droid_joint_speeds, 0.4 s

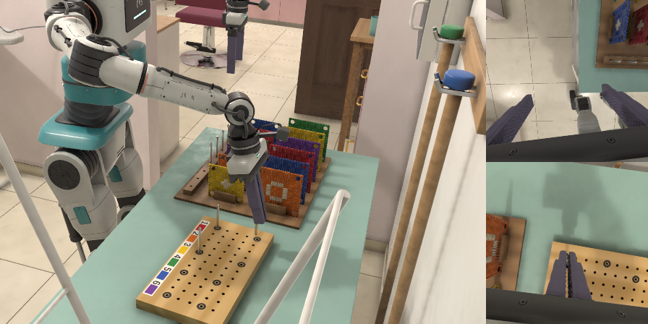R joints 96 58 -114 76 90 -59 28, 575 -449 88, 25 -5 -97, -17 -99 0, 5. L joints 91 51 -79 118 96 -100 68, 391 203 222, 0 0 -100, 0 -100 0, 128. Torso joints 391. Base. Camera 668 -1453 775, -12 87 -48, 98 17 6

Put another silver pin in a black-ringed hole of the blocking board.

[-0.09, -0.06, 0.01, -0.09, 0.00, 0.08, -0.02, 1.00, 0.00, 0.00, 0.00, 0.00, 0.00, 0.00, 0.00, 0.00, 0.000, 0.000, 0.000, 0.000]
